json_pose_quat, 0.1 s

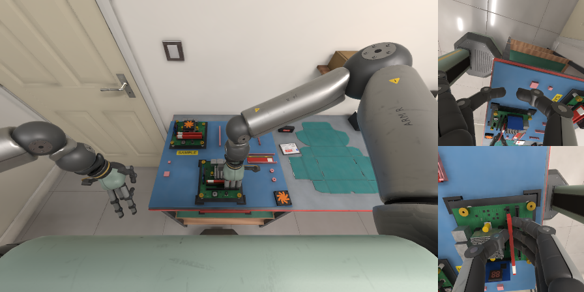R 374 -52 93, -4 1 -100, -100 0 4, 1, tips 0 -11 144, 23 8 146, 0 8 147, -23 8 147. L 334 333 136, 3 -17 -98, 99 17 0, 16, tips 0 18 129, 23 -103 129, 0 -16 131, -23 -101 130. Base. Head 0 54. Camera 127 2 691, 58 0 -81, 0 -100 0
{"right": {"position": [0.374, -0.052, 0.093], "rotation": [0.011, 0.707, -0.707, -0.015], "gripper": 0.001, "thumb": [0.000, -0.011, 0.144], "index": [0.023, 0.008, 0.146], "middle": [0.000, 0.008, 0.147], "ring": [-0.023, 0.008, 0.147]}, "left": {"position": [0.334, 0.333, 0.136], "rotation": [0.068, 0.641, 0.763, -0.055], "gripper": 0.016, "thumb": [0.000, 0.018, 0.129], "index": [0.023, -0.103, 0.129], "middle": [0.000, -0.016, 0.131], "ring": [-0.023, -0.101, 0.130]}, "base": [0.000, 0.000, 0.000], "head": [-0.001, 0.944]}

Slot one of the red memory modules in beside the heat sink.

{"right": {"position": [0.375, -0.054, 0.093], "rotation": [0.023, 0.707, -0.707, -0.013], "gripper": 0.000, "thumb": [0.000, 0.010, 0.134], "index": [0.023, -0.001, 0.142], "middle": [0.000, -0.002, 0.142], "ring": [-0.023, -0.002, 0.142]}, "left": {"rotation": [0.068, 0.641, 0.762, -0.055], "ring": [-0.023, -0.103, 0.129]}}
